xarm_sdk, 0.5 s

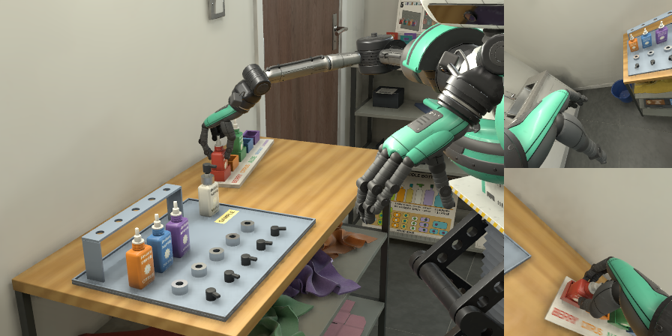R 536 -484 77, 0 0 -100, 89 -46 0, 26, tips 14 25 124, 24 65 126, 6 67 124, -10 42 56, -22 42 51. L 370 363 274, 0 0 -100, -100 0 0, 96, tips 15 12 123, 21 -106 124, 4 -106 125, -13 -107 122, -28 -104 102. Base. Camera 694 1148 636, -14 -93 -34, -99 16 -3
right.set_servo_cartesian([535.6, -484.1, 77.3, -179.9, 0.1, 62.6])
right.set_gripper_position(230)
right.move_thumb(14.4, 25.0, 124.1)
right.move_index(23.8, 65.4, 125.6)
right.move_middle(6.1, 66.6, 124.5)
right.move_ring(-9.7, 42.2, 56.3)
right.move_little(-21.8, 41.5, 50.7)
left.set_servo_cartesian([370.2, 363.3, 274.5, 180.0, 0.0, -90.1])
left.set_gripper_position(850)
left.move_thumb(15.0, 12.0, 123.1)
left.move_index(21.1, -105.7, 124.2)
left.move_middle(3.9, -106.2, 125.3)
left.move_ring(-12.6, -106.9, 121.5)
left.move_little(-28.1, -104.4, 102.2)
base.move(0.0, 0.0, 0.0)

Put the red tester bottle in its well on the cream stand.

right.set_servo_cartesian([535.9, -484.2, 79.4, -180.0, 0.1, 62.6])
right.set_gripper_position(261)
right.move_thumb(14.3, 23.8, 124.2)
right.move_index(24.0, 68.0, 125.9)
right.move_middle(6.3, 69.1, 124.9)
right.move_ring(-9.8, 42.0, 56.5)
right.move_little(-21.2, 40.8, 51.1)
left.set_servo_cartesian([370.2, 363.5, 274.4, 180.0, 0.0, -90.0])
